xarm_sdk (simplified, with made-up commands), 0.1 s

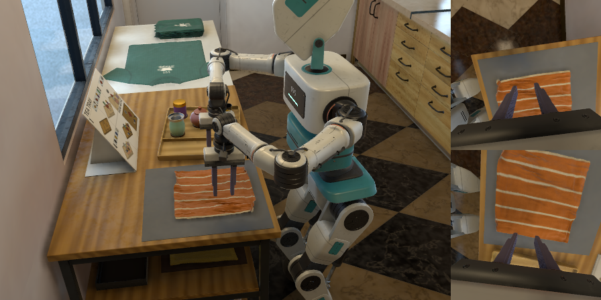R 406 -99 918, 3 0 -100, 99 -10 3, 46. L 433 143 918, 4 0 -100, 99 -10 4, 46. Base. Camera 663 1369 1872, -16 -83 -53, -98 21 -3
right.set_servo_cartesian([406.4, -99.0, 918.1, 178.0, -0.2, 84.1])
right.set_gripper_position(308)
left.set_servo_cartesian([433.5, 142.8, 918.4, 177.5, -0.2, 84.3])
left.set_gripper_position(306)
base.move(0.0, 0.0, 0.0)

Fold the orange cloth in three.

right.set_servo_cartesian([459.3, -104.7, 926.2, 178.5, -0.1, 84.1])
left.set_servo_cartesian([485.7, 135.9, 926.4, 178.1, -0.5, 83.8])
base.move(-0.1, 0.0, 0.0)
